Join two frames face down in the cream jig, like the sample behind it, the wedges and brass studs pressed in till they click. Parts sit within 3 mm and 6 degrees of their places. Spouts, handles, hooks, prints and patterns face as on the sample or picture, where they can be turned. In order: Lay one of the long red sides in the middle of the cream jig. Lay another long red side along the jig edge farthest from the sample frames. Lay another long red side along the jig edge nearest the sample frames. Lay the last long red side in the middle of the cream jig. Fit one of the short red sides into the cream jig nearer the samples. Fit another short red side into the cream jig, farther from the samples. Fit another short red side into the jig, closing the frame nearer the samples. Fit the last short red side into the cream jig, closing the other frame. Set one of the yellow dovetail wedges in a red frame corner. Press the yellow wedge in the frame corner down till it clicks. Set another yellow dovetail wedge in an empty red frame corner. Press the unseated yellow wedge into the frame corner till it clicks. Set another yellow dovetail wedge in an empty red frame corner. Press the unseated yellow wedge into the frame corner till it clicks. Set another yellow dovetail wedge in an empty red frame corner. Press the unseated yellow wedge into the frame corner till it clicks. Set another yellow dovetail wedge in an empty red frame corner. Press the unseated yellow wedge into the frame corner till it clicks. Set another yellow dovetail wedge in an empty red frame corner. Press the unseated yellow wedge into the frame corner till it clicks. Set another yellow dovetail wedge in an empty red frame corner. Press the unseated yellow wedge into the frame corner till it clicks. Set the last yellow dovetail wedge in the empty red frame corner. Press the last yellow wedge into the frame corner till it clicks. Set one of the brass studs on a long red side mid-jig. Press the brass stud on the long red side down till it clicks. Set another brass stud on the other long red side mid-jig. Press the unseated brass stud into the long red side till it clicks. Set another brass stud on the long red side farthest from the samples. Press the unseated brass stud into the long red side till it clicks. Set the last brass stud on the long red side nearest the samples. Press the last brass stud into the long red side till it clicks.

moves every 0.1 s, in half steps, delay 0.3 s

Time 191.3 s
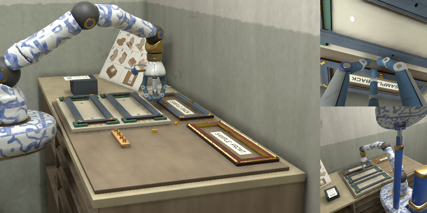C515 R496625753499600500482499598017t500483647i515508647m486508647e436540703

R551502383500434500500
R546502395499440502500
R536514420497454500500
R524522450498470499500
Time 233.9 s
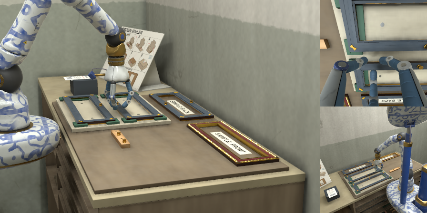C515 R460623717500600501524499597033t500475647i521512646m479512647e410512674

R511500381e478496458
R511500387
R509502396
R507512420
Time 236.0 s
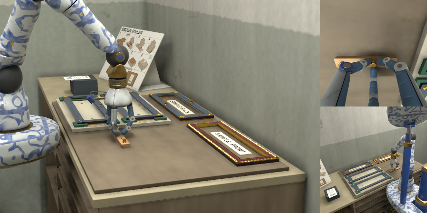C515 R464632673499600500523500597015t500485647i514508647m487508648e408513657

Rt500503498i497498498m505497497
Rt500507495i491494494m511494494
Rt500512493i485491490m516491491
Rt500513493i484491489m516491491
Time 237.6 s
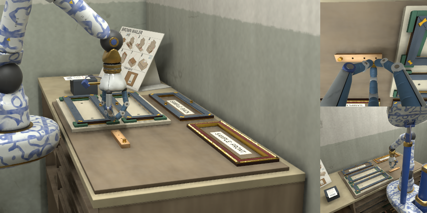C515 R456621685500600500523500597007t500490646i510505646m489506646e395506669

R430500603
R432500603
R432500603
R431500604
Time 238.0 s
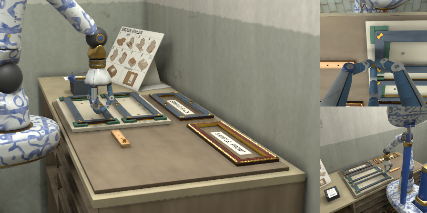C515 R441621707500600499523501597007t500490646i510505646m489506646e387504678

R432502603e529508509
R435502599e542510512
R441500592e545512522
R455506569e540512523
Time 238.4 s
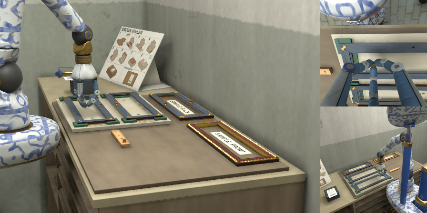C515 R426621729500600499523501597007t500490646i510505646m489506646e389505682

R470514545e536512520
R486518523
R496516507503500500500
R500510500
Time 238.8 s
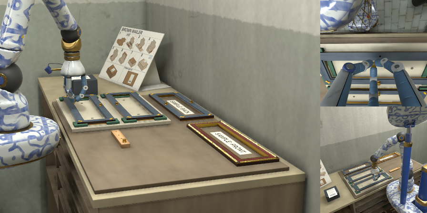C515 R415622746500600499523501597007t500490646i510505646m489506646e398507687

Ri484493490
hold
hold
R500504500
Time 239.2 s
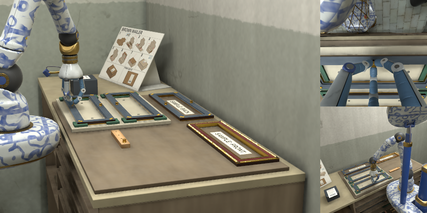C515 R414625747500600500523500597007t500490646i510505646m489506646e400508688

R501508498
R501510498
R500510500
hold
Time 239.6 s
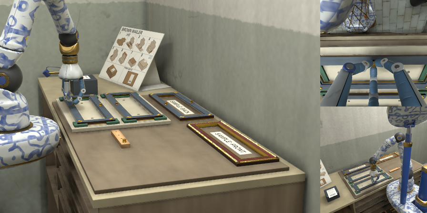C515 R414626747499600500523500597007t500490646i510506646m489506646e400508688

hold
hold
R500502500
R501506498
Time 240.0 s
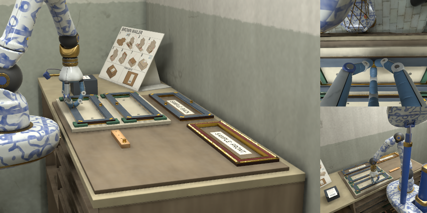C515 R414627747499600500523500597007t500490646i510506646m489506646e402509689

hold
hold
hold
Rt500506497i492496496m508496496
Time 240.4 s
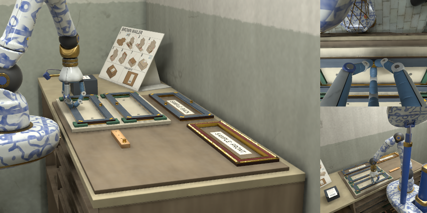C515 R414628747499600500523500597007t500490646i510506646m489506646e402509689

Rt500499500i499500500m501500500
Ri501500500m499500500
Rt500499500i501501500m499501500
Rt500498499i501501499m498501499
hold
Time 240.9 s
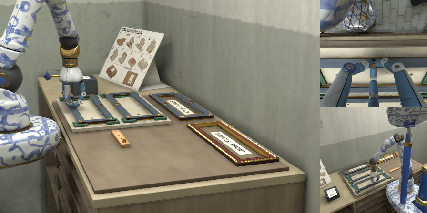C515 R414628747499600500523500597009t500488646i511506646m488507646e402509689

Rt500499500i501501500
hold
R500492500t500498501m500500501
R500480500
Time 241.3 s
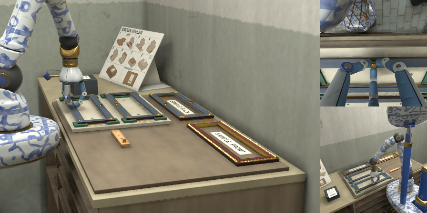C515 R414628747499600500523500597013t500486646i513507646m486508645e402509689

R498478499499500502500
R500488500t500499500i501501500
Rt500499500
hold
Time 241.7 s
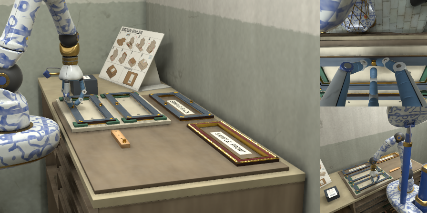C515 R414625747499600500523500597015t500485646i513508646m486508646e400508688

hold
Rt500505500i497498500m504498500
R502502501
Rt500505500m504498500
R500502500t500505500i497498500m504497500
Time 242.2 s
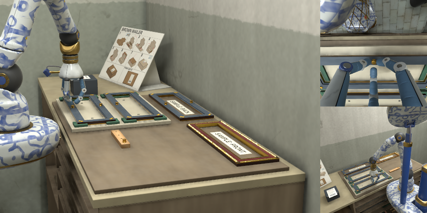C515 R414624747499600500523501597016t500484646i514508646m486508646e400508688

R500504500t500505500i497498500m504497500
R500504500t500505500i497498500m505497500
R500510500t500504500i496498500m505497500
R500516500i496498500
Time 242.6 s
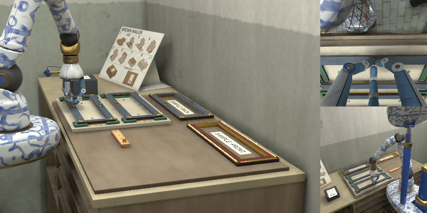C515 R414625747499600500523501597005t500491647i510506646m491505647e401508688

R500526500i496497500
R498534499t500503499i498498499m504498498
R498536499t500508496i492496495m509495495
Rt500511494i487493492m514492492
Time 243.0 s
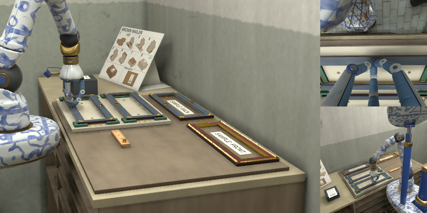C515 R415626748499600500523500597000t500493647i508505647m493504647e402509689

Rt500512494i485491491m516490491
R502502504500500500500m516490491
hold
Ri486492491
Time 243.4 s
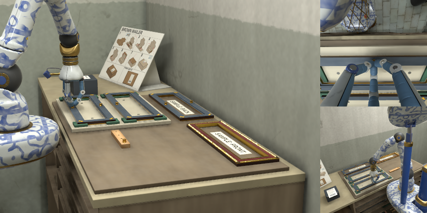C515 R414626747500600500523500597000t500495646i508505646m493504646e402509689

hold
hold
R500502500
R500500500
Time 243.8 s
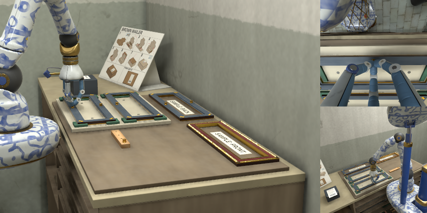C515 R415626748500600500523500597000t500494647i507504647m494504647e401509689

R501504498
R500524497499500502500
R500540497t500511494i488493492m514492491
R500542497t500512493i486492491m515491490
R502502504500500500500t500512494
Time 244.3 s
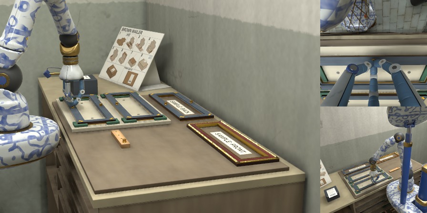C515 R415626748500600500523500597000t500494647i507504647m494504647e402509689

hold
hold
hold
hold
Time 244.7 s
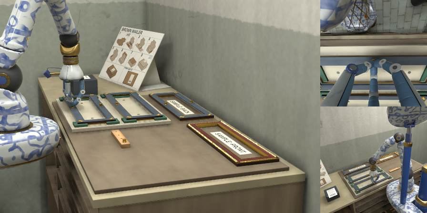C515 R415626748500600499523501597000t500493647i507504646m494504646e401509689

hold
R502502501
R500500500
R500498500t500511494i487493492m514491491
R500492500t500503496i495497495m505496495
R503486497t500489499i507504499m492504499
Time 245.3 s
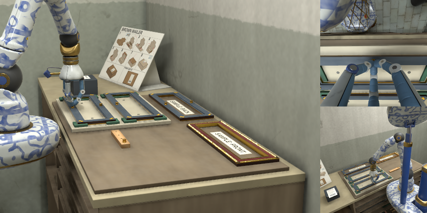C515 R415626748500600499523501597000t500494647i507504646m494504647e401509689

R508484491t500482500i514508500m485508500
R522488477500498500500
R543494452
R562498429500496500500i504502501
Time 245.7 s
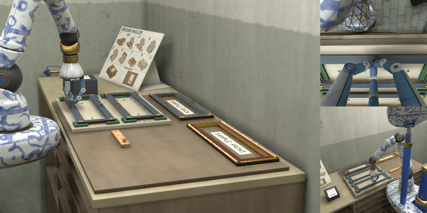C515 R415623747500600500523500597012t500484646i512507645m488507645e398507688

R572500411500496500500e490492465
R578500401497494500500
R578500398498494499500
R573500397498494499500
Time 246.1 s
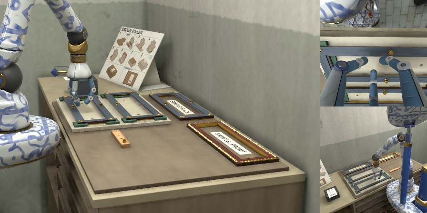C515 R427623733499600500520500598032t500476647i521512647m479512647e395506681

R569500396498496499500
R567500395498496499500
R563500394498494499500
R560500391498494499500e517512452
